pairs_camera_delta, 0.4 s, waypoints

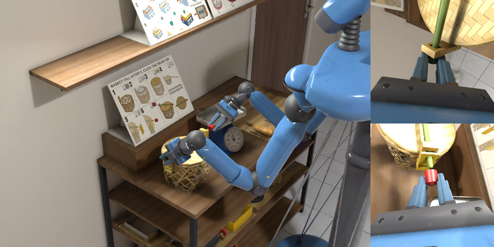R 124 14 2147, -68 73 4, -70 -66 26, 23. L -80 145 1932, -54 37 76, 55 84 -1, 20. Base. Camera 2140, 0 -85 -53

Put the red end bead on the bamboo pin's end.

R: position x=-7 y=+4 z=-4 rotation rx=-0.5 ry=+0.4 rz=+0.3 grip=-10 | L: position x=+0 y=+0 z=+0 rotation rx=+0.1 ry=+0.0 rz=+0.0 grip=-10 | base forward=+0 left=+0 turn_left=+0.0
